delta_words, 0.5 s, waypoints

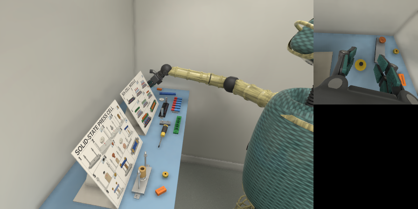R -49 633 1514, -59 73 35, 51 0 86, 60. Base. Camera 737, 2 47 88, 100 -3 0

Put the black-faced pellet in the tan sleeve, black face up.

R left 7 down 12 away 1 close 14 B500500500
